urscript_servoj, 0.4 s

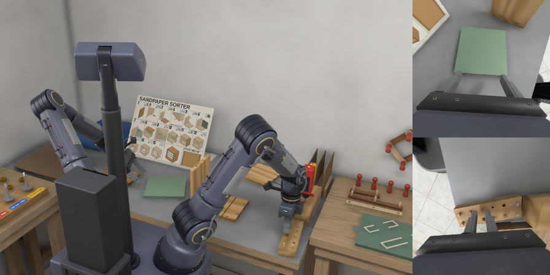R joints 35 14 3 111 -25 46 -106, 346 -422 67, 0 0 -100, 100 0 0, 18. L joints 54 28 35 114 7 36 -97, 428 245 62, 25 -56 -79, -91 -41 0, 90. Torso joints 465. Base. Camera -900 -705 1019, 81 39 -43, 43 -90 0
servoj([0.6173, 0.2499, 0.0562, 1.9408, -0.4312, 0.8031, -1.8519]) # right
rq_move(213) # right
servoj([0.9483, 0.4804, 0.6167, 1.9887, 0.1229, 0.6208, -1.6997]) # left
rq_move(47) # left
set_torso([0.465])
set_base([0.000, 0.000, 0.0000])

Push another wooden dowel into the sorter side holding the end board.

servoj([0.6191, 0.2969, 0.0460, 1.9432, -0.4502, 0.7598, -1.8398]) # right
set_base([0.000, 0.000, 0.0001])
